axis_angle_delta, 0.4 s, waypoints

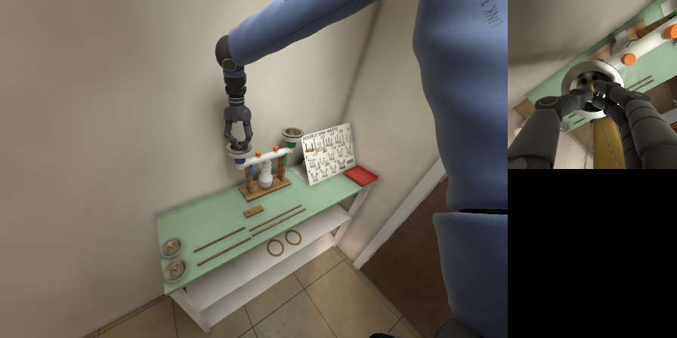R 806 -37 335, 1 1 -100, -27 -96 -1, 0, tips 0 -10 176, 15 11 178, -15 10 178. Base. Head -8 38. Camera 142 -15 716, 78 -10 -62, -13 -99 0

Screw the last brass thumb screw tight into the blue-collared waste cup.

position: 0.1 -0.1 -0.1; rotation: 0.01 0.01 -1.00 48.2; thumb: 0.0 1.2 -0.6; index: 0.0 -1.0 -0.4; middle: 0.0 -0.8 -0.3
base: 0.0 0.0 0.0
head: 0.1 0.0
